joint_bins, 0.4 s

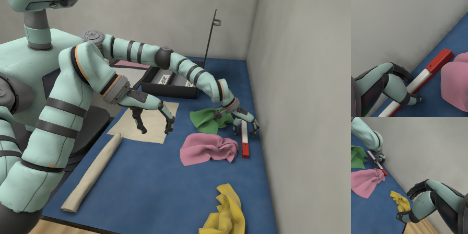R joints 68 52 -16 127 102 -134 99, 519 -171 222, 17 3 -99, 97 17 17, 44, tips 13 11 104, 18 68 105, 4 68 105. L joints 91 33 -74 52 67 -59 70, 764 125 18, 12 0 -99, -99 -3 -12, 43, tips 12 -12 105, 18 -67 106, 3 -67 105. Torso joints 156. Base. Camera 662 -528 527, -21 79 -58, 97 25 0

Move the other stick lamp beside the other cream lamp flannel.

128 128 128 128 128 128 128 140 128 128 128 128 128 128 128 128 128 128 128 128 129 128 128 129 101 128 123 128 128 132 128 128 132 128 128 128 128 128
